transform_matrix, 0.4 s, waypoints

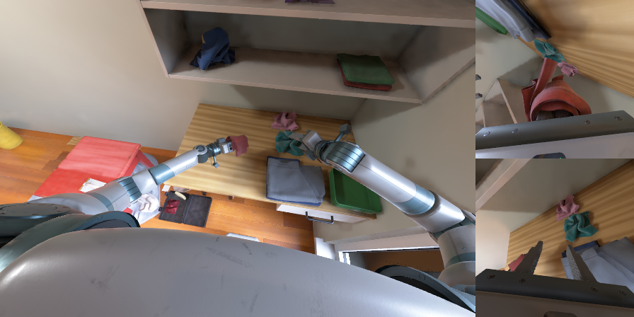R 587 -170 1098, 70 26 -67, -26 -78 -57, 60. L 670 70 953, 64 -74 -21, 47 60 -64, 4. Base. Head 10 58. Camera 123 12 1642, 52 9 -85, 17 -98 0
right matrix: 0.668 -0.260 0.698 0.587 -0.572 -0.779 0.258 -0.170 0.477 -0.571 -0.668 1.098; gripper: 0.060
left matrix: -0.600 0.475 0.644 0.670 -0.313 0.601 -0.735 0.070 -0.736 -0.643 -0.213 0.953; gripper: 0.004
base: 0.000 0.000 0.000
head: 0.174 1.013

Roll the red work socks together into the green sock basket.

right matrix: 0.668 -0.260 0.698 0.587 -0.572 -0.779 0.258 -0.171 0.476 -0.571 -0.668 1.098
left matrix: -0.455 0.604 0.654 0.677 -0.103 0.694 -0.712 0.083 -0.885 -0.392 -0.253 0.915; gripper: 0.000
